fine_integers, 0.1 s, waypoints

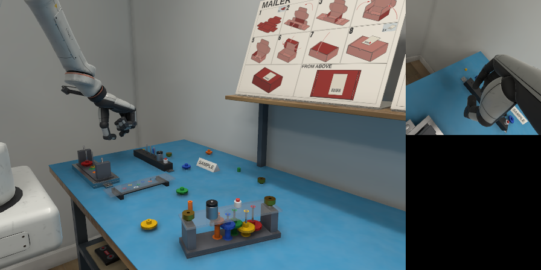R 522 452 93, 9 1 -100, 93 35 9, 8, tips 25 45 154, 25 87 157, 9 62 105, -14 56 93, -31 56 84. Base. Camera 93 -605 361, 61 76 -23, 78 -62 -1
52204,45244,9288,17535,25277,937,792,2467,4545,15437,2504,8746,15658,930,6188,10483,-1387,5614,9272,-3066,5591,8419,0,0,0

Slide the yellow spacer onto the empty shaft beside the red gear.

54857,46491,8669,18246,24667,1059,812,2478,4527,15435,2495,8720,15654,925,6202,10553,-1390,5616,9269,-3003,5592,8470,-14,-47,2
